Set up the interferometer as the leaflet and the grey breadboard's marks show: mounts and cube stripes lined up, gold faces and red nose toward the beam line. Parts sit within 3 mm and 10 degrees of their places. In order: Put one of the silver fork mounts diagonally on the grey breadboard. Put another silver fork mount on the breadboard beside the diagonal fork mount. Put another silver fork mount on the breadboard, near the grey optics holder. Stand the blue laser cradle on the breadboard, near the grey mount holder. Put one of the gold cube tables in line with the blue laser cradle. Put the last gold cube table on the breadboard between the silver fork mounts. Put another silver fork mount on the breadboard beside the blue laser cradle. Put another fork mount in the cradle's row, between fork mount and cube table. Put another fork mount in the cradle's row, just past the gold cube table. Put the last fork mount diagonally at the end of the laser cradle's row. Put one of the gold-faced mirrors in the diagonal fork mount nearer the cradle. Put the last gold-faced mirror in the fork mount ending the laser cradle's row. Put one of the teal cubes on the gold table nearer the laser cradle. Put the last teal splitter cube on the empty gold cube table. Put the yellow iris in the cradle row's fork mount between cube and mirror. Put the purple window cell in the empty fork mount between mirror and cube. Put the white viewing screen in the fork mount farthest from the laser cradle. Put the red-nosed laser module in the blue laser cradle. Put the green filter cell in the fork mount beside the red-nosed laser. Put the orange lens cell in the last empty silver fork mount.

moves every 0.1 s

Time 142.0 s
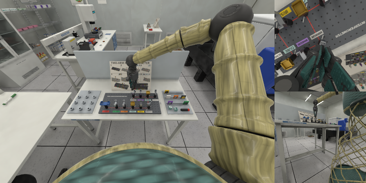C545 R488633402500600500429500570008e581514354

R500508499e501507503
R500505500e502505502
R500503500
R500501500
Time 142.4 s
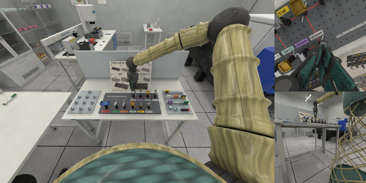C545 R488635402500600500429500570008e581516355

hold
R500500500
hold
hold
R499502500500499500500
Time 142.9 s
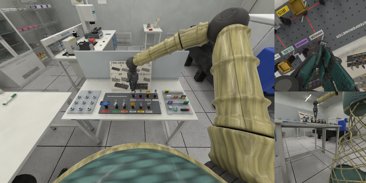C545 R488636402500600500429500570008e581516355

R498505501
R499508501
R499510501
R500510500
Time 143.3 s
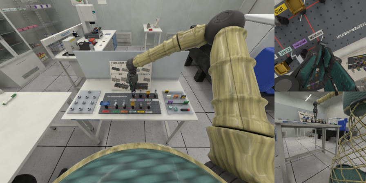C545 R488639402500600500428500570008e580518357

R500510500
R500509500
R500507500
hold
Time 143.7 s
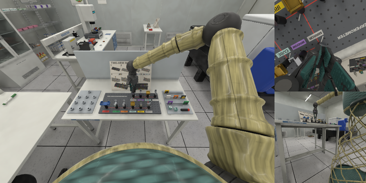C545 R488643402500600500428500570008e579520358

R500501499500500500500
hold
R500501500
R500501500500500500517
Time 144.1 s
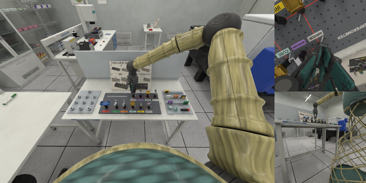C545 R488643402500600500428500570008e579520358

hold
hold
hold
hold
R500494500
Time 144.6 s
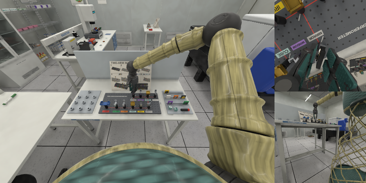C545 R488643402500600500428500570025e579520358

R500487500500500500515
R501476499e507491494
R503468499500501500500e510487491
R512469499500503500500e516486488
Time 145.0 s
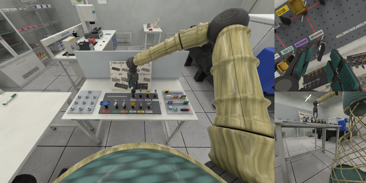C545 R489634402500600500429500570040e582516355

R523478499500505500500e522488487
R537490499500506500500e530493486
R548498498499508500500e537497485
R553502498499509500500e540499483
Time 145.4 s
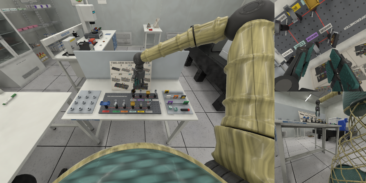C545 R503628402499600500436499577040e595512349

R554503498500509499500e540500482
R554503498500509499500e540502480
R554503498500510500500e539502478
R554504497500510500500e538503477
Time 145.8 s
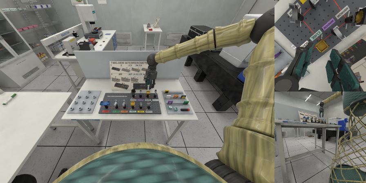C545 R527629401499600501447499585040e613512340

R554503497499509499500e538505477
R554503498499509499500e536506477
R554503498500510499500e535506475
R554503498500510499500e534508474
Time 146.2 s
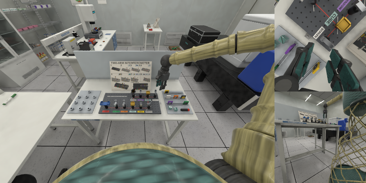C545 R551631400499600500460500592040e630515329

R553503498500509499500e533509474
R553503498500509500500e531510474
R554503498500509499500e530511473
R554503498500509499500e529513473
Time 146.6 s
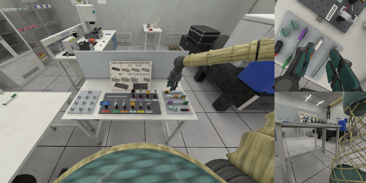C545 R575633399499600500473499596040e644520317

R553503498500510499500e527513473
R553503498500510499500e524512474
R552505498499509499500e523515475
R544513499500508499500
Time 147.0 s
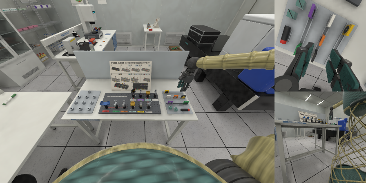C545 R598634398499600500487500599040e656527305

R534523499500507499500
R520530500500506499500
R508534500500504499500
R502527500500502499500e498509510
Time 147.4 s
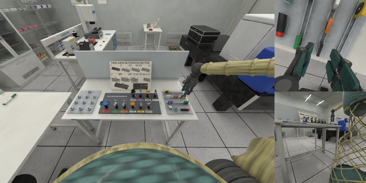C545 R608645398500600500496500600040e658532305

R500517500
R499507500
hold
hold
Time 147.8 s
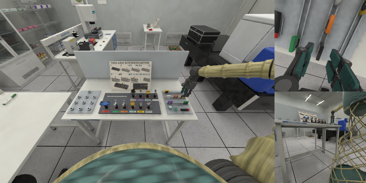C545 R608652398500600500497500600040e658534307

R499499499
R500500499
R500503499500501500500
R500507499500502500500
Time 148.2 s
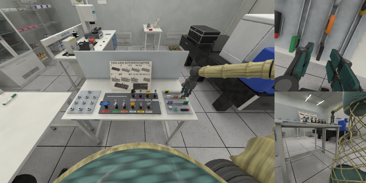C545 R608652398500600500497500600040e658534307

R499513500500502500500
R499516500
R499514500
R500509499
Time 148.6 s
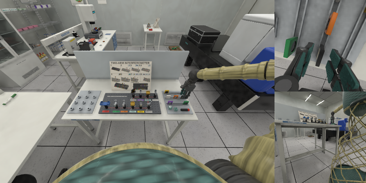C545 R608658398500600500499500600040e657535309

R500504500
hold
hold
R499499499500500500460
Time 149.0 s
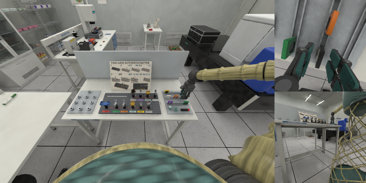C545 R608660398500600500499500600040e657536310

hold
hold
hold
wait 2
R499498500
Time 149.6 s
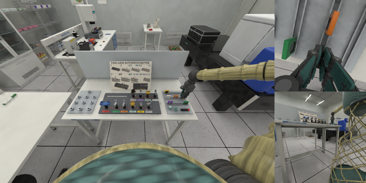C545 R608660398500600500499500600008e657536310

R499494500
R499487500500501500500e504499493
R500478499500502500500
R500471499500503500500
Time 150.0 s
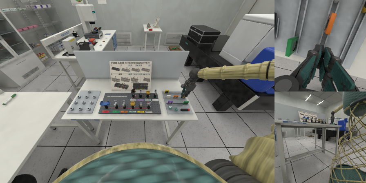C545 R608654398500600500500500600008e658535307

R499471500500508500500
R498474499500512500500
R495475499500516500500e500490493
R491474497499518500500e498489495
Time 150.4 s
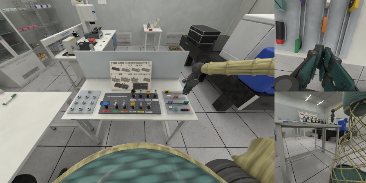C545 R608643398500600501517499599008e659530303

R485477495499518500500e495486498
R480481493500518500500e493485500
R476486493500519499500e491485504
R474491491499519500500
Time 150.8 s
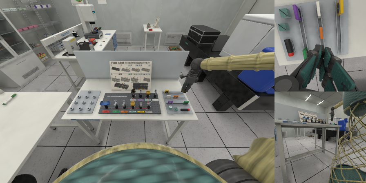C545 R600634395500600501544499590008e656524303

R473495491499519500500
R473496491500519500500
R472495491500519500500
R472495491500518501500e488488507
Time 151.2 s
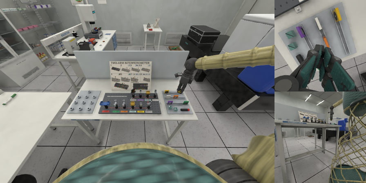C545 R588633391501600500568500574008e650516306

R473496491500518501500e488489507
R474497491500519500500e486487508
R473495491500519500500
R472495491500518500500
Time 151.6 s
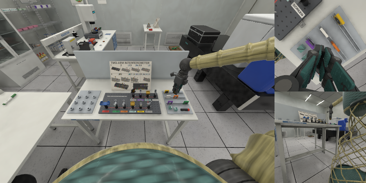C545 R577631387500600500585500552008e643510309

R472495491500518500500
R473496491500519501500e482485509
R473496491500519501500e483486508
R473496491500519501500e480485508
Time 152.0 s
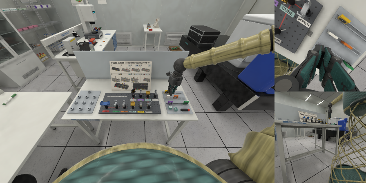C545 R565630384500600500597500526008e635503314

R473496491500518500500e478484508
R473495491500518500500
R473495491499519500500
R473495491500519501500
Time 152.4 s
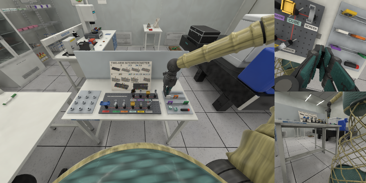C545 R553628380500600500600500498008e624495317

R473496491500518501500e475485506
R473496491500518500500e475486506
R473496491500519500500
R473495492500519500500
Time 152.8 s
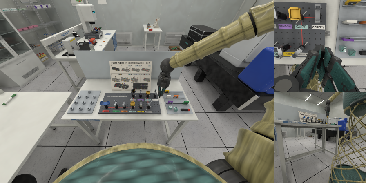C545 R543626376500600500596500474008e611487320

R473495491500518500500
R473496491500518501500e472486504
R473498491500519501500e472488504
R475501492500518500500
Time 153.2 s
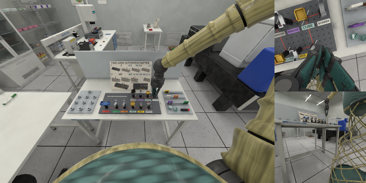C545 R530625372500600500583500445008e597481322

R479507493500515500500
R483513495500512501500
R491517497500508501500
R497518499e488506512
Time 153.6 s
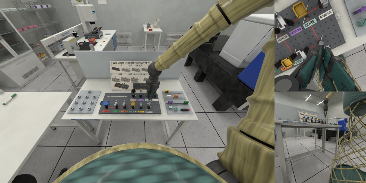C545 R523629370500600500572500431008e585478325

R499516499
R499512499500500500500
R499507500
R499504500
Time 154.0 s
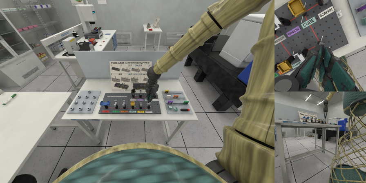C545 R523636370500600500571500430008e582481329

R500503500
hold
hold
hold
R500502499
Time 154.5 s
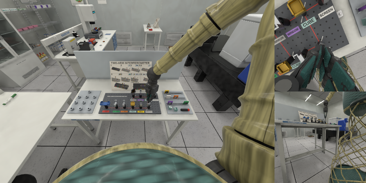C545 R523636370500600500571500430008e581481329

R499505498
R499508499
R499508500
R500508500
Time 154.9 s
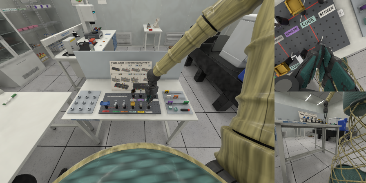C545 R523639369500600500571500430008e579482331

R500509499
R500508499e496504505
R499506500e498504504
Re499502502
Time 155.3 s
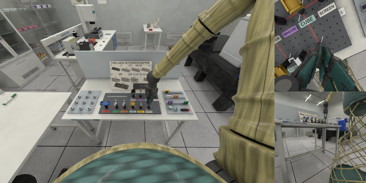C545 R523643369500600500571500430008e577484333

R500501500
hold
hold
R500501500500500500517
hold
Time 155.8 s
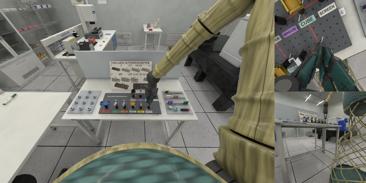C545 R523643369500600500571500430010e577484333

hold
hold
R499496500
R500490500
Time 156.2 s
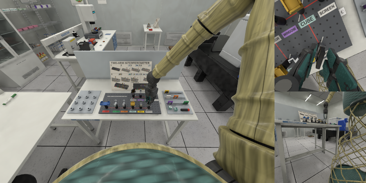C545 R523643369500600500571500430025e577483333

R500483499500499500520
R500477499e516491486
R501476499500495500500e519493486
R503481500500490500500e521498489
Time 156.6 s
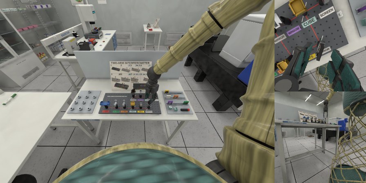C545 R523635369500600500572500431045e583480328

R506487500500486500500e524502492
R509489500500483500500e528505493
R513492499500482500500e529507494
R515496499500481500500e529509495
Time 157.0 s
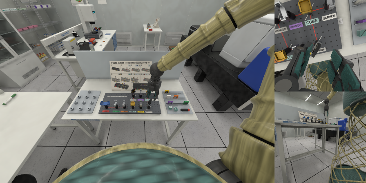C545 R527629369499600501588501452045e595482324

R516499499500480499500e528511496
R516501500500481499500e526511497
R516502500500481500500
R516502499500481500500
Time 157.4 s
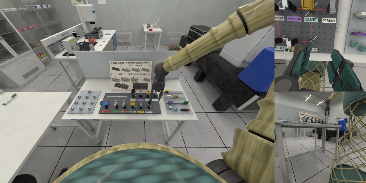C545 R534629369499600501598501479045e607487322

R517503499500481500500
R516503500500481500500e524513495
R516503500500481499500e524514495
R517502499500481499500
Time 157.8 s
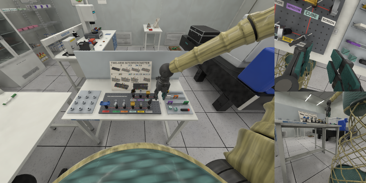C545 R541630369499600500600500508045e617492320

R516502499500481500500
R516502499500481500500
R516503499500481499500
R516503499500481499500e521513493
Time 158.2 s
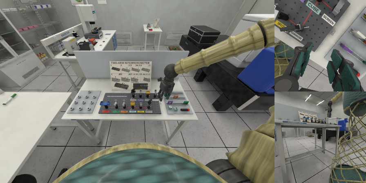C545 R549631369500600500593500537045e626497317

R516503500500481500500
R517502499500481500500
R517502499500481500500
R516502499500481499500e518513491
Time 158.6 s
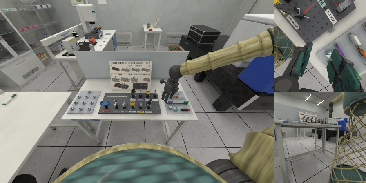C545 R556632369499600500579501562045e635503313

R515503500500481499500
R515504500500480500500
R516505500500481500500
R515506499500481500500
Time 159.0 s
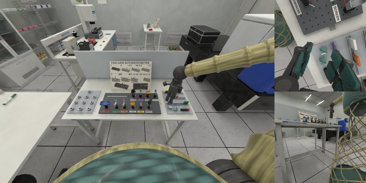C545 R563634369499600500557500582045e643508309

R513508499500481499500e513514495
R511511500500481499500
R510513500500481500500
R508514500500481500500
